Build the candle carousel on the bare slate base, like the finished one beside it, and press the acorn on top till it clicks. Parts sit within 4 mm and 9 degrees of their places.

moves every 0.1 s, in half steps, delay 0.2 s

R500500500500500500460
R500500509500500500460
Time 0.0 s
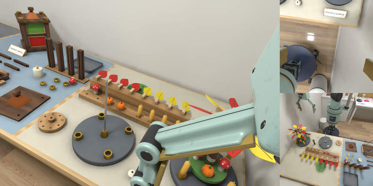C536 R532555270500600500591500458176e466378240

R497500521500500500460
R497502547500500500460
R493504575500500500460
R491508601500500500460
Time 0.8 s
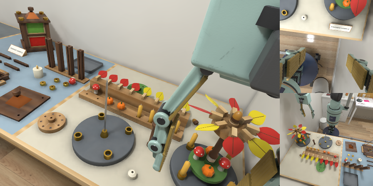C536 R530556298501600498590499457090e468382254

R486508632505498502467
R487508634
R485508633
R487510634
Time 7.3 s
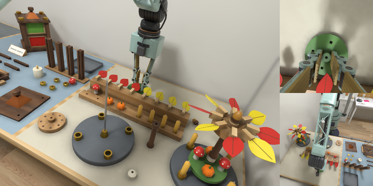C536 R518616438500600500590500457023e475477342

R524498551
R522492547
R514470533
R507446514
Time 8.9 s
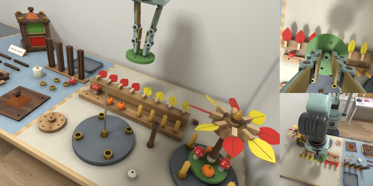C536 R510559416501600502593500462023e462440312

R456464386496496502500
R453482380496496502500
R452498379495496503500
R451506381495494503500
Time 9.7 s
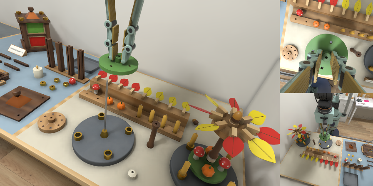C536 R492553370501600502595500468023e445415273

R484506459
R490504476
R495502489
hold
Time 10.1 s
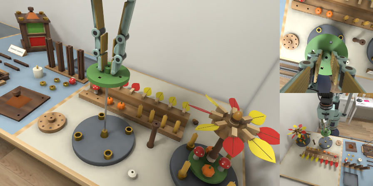C536 R488554360500600501595500468023e443413267

hold
hold
R502508499
R504518498
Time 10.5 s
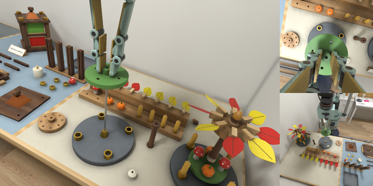C536 R488554360500600500595500468023e443413267

R502522499
R500520500
R500516500
R500514500
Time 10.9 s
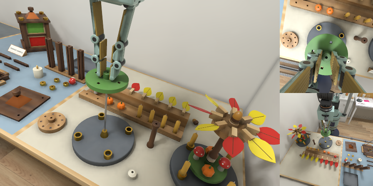C536 R488558360500600500595500468023e444414269

R499510498
hold
hold
R499506498
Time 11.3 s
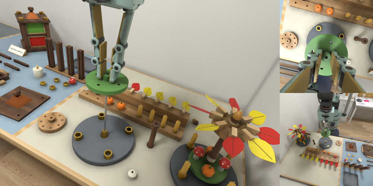C536 R488559360500600500595500468023e444414269

R498502496
R500500496
R502500499
R503500501
R502500504
R499500503
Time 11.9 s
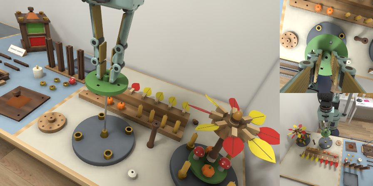C536 R488559360500600500595501468023e444414269

hold
R497500499
hold
R498500496
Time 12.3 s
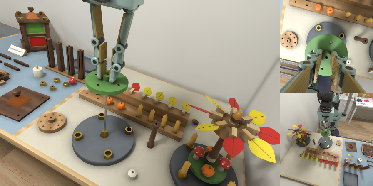C536 R488559360500600500595500468023e444414269

R501500497
R501502497
R501504502
R501504502
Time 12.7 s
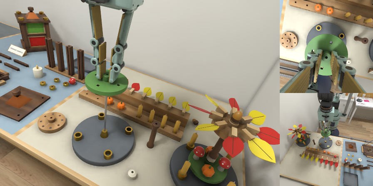C536 R488559360500600500595500468023e444414269

hold
hold
R500512500
R500526500
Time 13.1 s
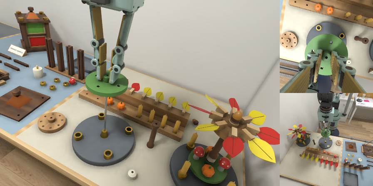C536 R488560360500600500595500468023e444414270

R500550500
R500568500
R500582500
R500586500
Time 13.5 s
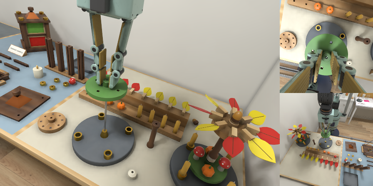C536 R488567360500600500595500468023e446416274

R500588500
R500588500
R500586500
R500580500
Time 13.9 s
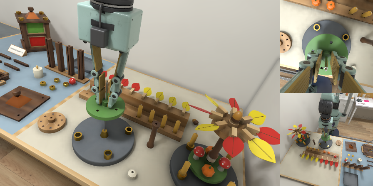C536 R488583360500600499595500468023e450420281

R499572498
R499558498
R499538498
R500522500
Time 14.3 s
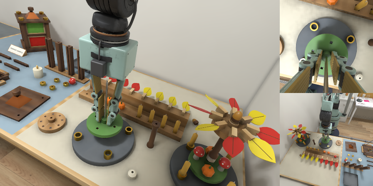C536 R488602360500600500595500468023e456427293

R500508500
hold
hold
hold
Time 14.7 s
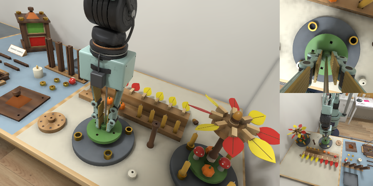C536 R488606360500600500595500468023e457428295

R500500500500500500512
hold
hold
hold
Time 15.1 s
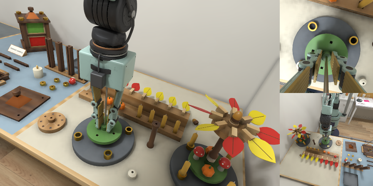C536 R488606360500600500595500468035e457428295

R500498500
R500488500
R499476498
R495466487
R492462471
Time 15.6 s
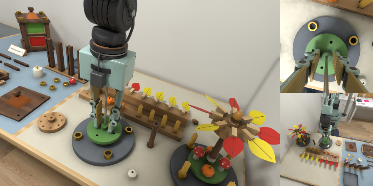C536 R488604360500600500595500468035e456427293

R487466453
R490476445500500500508
R510496444498502501500
R535514444498506501500
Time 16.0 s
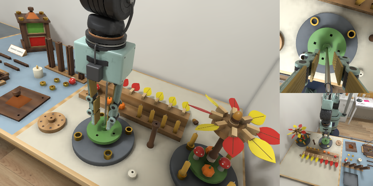C536 R486597353500600501595500468035e452421284

R563536443498508501500
R579548440498510501500
R584552444497510499500
R577548448496510497500
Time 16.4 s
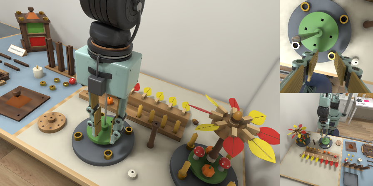C536 R495601341499600501594501465043e460422281

R561538456498508496500
R548528467498506496500
R531518477
R521512487
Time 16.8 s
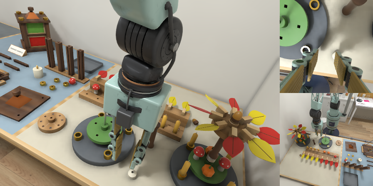C536 R508610332498600501591502459043e470426282

R511506495
hold
hold
hold
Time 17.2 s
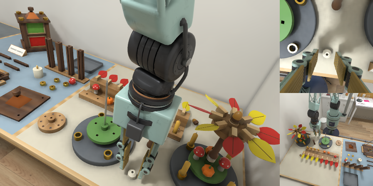C536 R513613328499600500591501458043e474427282

R500508500
R500518500
R500530500
R500534500
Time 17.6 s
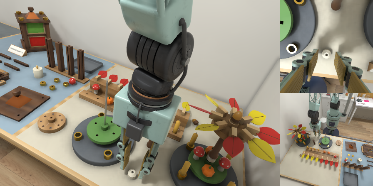C536 R513614328500600500591500458043e474428283

R500530500
R500518500500502500470
R499508498
hold
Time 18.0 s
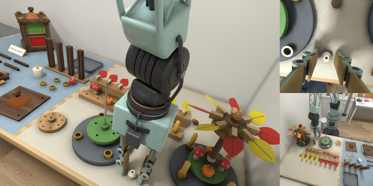C536 R513619329500600500591500458043e477431286

hold
hold
hold
R500498500
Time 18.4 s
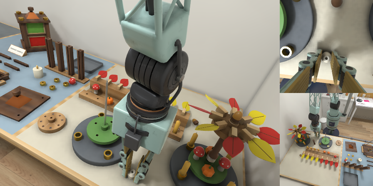C536 R513620328500600500590500457024e478431287

R500488500
R499472503
R495446507
R488422515
R478398527
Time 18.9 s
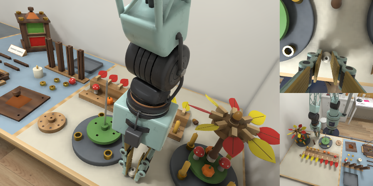C536 R513615329500600500590500457024e474428284

R469388540
R464384545
R465384547
R465384547
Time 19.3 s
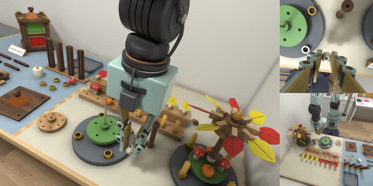C536 R507593336501600500590499457024e460419274

R464384545
R464386545
R465392547
R463414550
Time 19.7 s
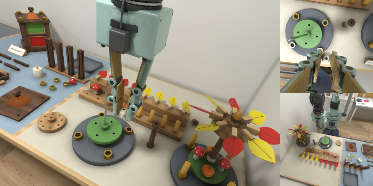C536 R501572344501600500590499457024e451414267

R459442552
R459476552
R463500546
R475514535
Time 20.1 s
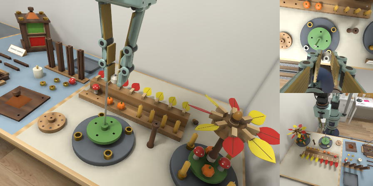C536 R493556354501600499590499457024e444412264

R486516521
R495508507
hold
hold
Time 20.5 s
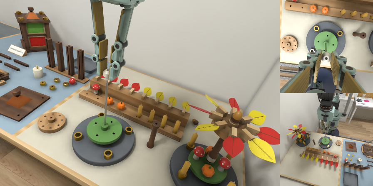C536 R488558360500600499590499457024e443414269

hold
R498510501
R498518501
R501524502
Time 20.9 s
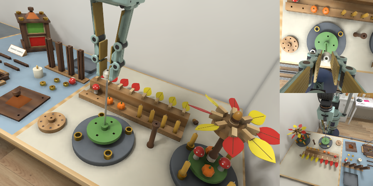C536 R488558360500600500590500457024e444414269

R500520500
R500518500
R500516500
hold
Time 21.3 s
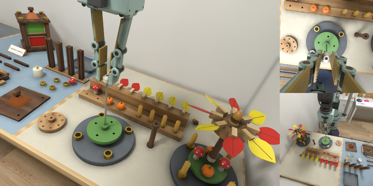C536 R488562360500600500590500457024e444414270

R500512500
hold
hold
R501506497
